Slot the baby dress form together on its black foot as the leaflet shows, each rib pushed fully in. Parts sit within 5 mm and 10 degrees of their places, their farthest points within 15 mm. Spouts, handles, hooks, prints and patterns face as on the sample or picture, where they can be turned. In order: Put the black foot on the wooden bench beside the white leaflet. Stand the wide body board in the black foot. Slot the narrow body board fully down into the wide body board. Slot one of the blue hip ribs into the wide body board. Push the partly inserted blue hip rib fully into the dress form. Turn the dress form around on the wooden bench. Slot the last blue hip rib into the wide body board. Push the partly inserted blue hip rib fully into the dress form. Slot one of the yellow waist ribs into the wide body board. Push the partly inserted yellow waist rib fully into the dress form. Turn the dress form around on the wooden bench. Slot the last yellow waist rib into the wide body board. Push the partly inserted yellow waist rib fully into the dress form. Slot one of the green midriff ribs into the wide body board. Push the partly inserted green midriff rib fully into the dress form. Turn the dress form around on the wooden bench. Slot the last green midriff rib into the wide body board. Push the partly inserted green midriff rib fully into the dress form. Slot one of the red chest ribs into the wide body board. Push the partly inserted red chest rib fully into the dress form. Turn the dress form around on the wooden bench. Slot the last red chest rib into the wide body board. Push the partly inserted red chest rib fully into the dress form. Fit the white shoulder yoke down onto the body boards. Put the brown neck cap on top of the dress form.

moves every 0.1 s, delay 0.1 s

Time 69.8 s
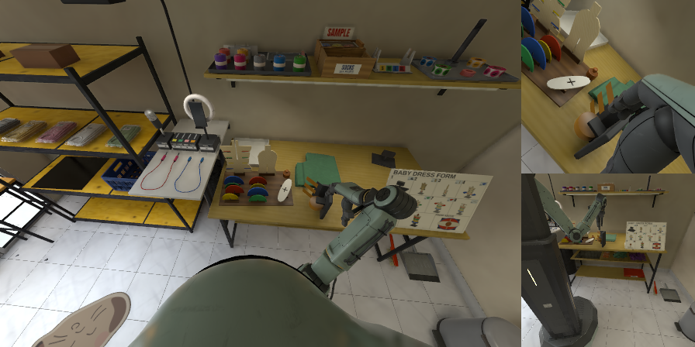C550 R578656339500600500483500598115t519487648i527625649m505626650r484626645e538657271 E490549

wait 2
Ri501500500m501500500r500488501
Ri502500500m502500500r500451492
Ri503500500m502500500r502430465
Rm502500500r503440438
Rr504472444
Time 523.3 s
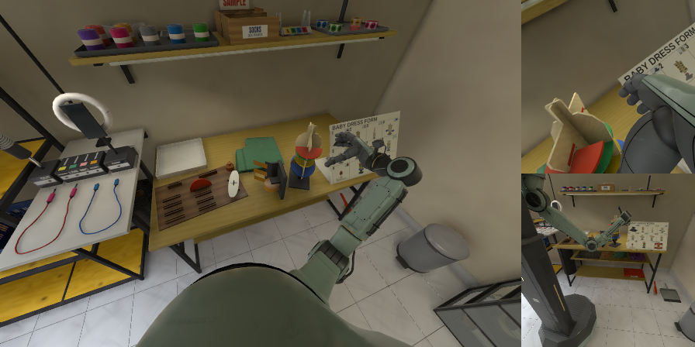C548 R571616386421546541546501589115t519457627i527653627m506652629r484650626e551642288 E489548

R493504503t500506504i500495505m500495506r500496506
R485508507t500508508i500491508m500490509r500491509
R480511510t500511510i500489510m500489510r500489510
R479511511t500511509i500489510m500489509r500489509
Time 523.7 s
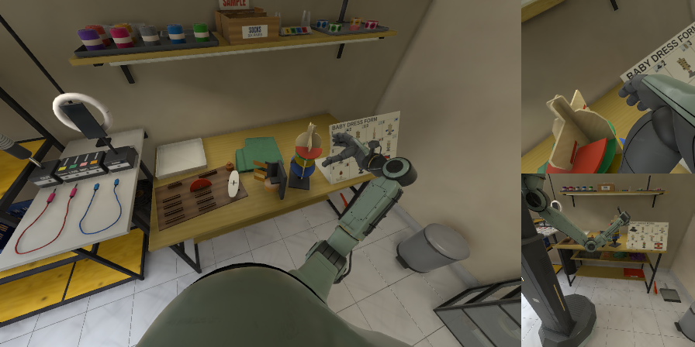C548 R567618388421546541546501589115t520463632i527648632m505647636r484647631e547644288 E489548

R479512510t500511507i500490508m500495504r500495504
R483509509i500495503m500495503r500495504
R491505505500501500500t500505503i500495503m500493504r500494504
R499501500500502500500i500494504m500490506r500490506
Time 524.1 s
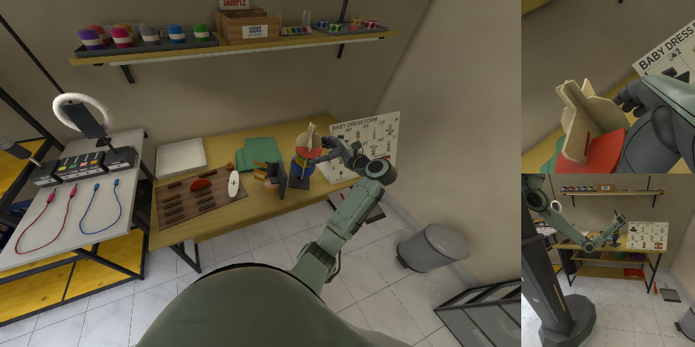C548 R559623392421546541546501589115t520475641i527637641m505638643r484639638e543647288 E489548

Rt500503501i500491506m500489506r500489506
R501499499500501500500t500505503i500489506m500489504r500489504
R501499501t500508505i500489505m500489502r500489502
R501499502499502500500t500508505i500502499m500490501r500489501
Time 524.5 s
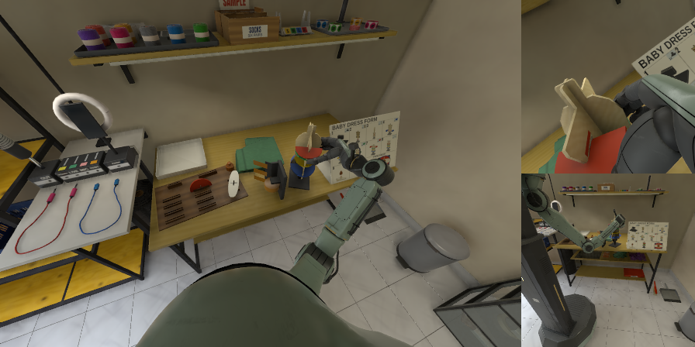C548 R559622392422546542548501588115t520480644i527628647m505624649r484625645e542647288 E489548

R501499502t500504502m500490500r500490500
R501499503500503500500t501506501i500499500m500499500r500499500
R501499503500503500500t502516504i500490504m500497501
R500499502500503500500t502529505i499483505m500494500
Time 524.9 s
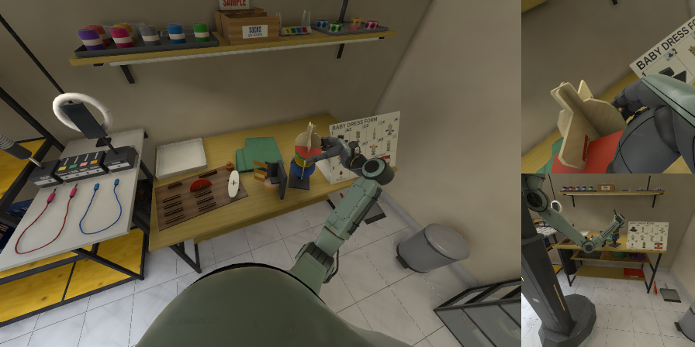C548 R560622393423546544551502586115t519484646i527626648m506621650r484618645e542647288 E489548

R501499502500503500500t502536505i499481505m500488501
R501499502499504500500i499482503m500488500
R500499503499504500500t508532503i499475502m499479498r500498500
R499498502499504500500t506526500m500484498r500494500
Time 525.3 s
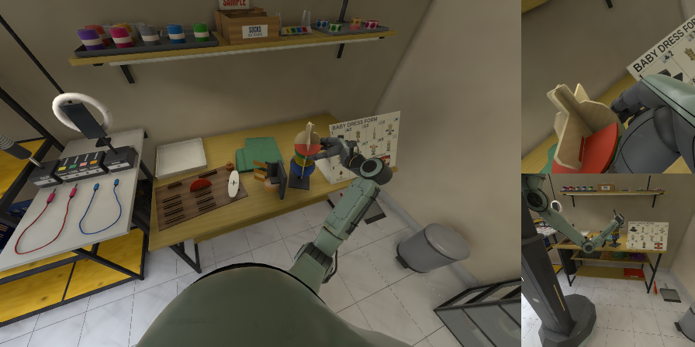C548 R560622394425546547554502584081t514511650i527612652m506612650r484619645e541648288 E489548

R498498501499503500500t505520498i500484499m500487499r500491500
R498498501499503501500t504518495i500481497m500488500r500490500
Rt505518493i500477495m500480499r500490500
R499499500t504512495i500479496m500481499r500489500
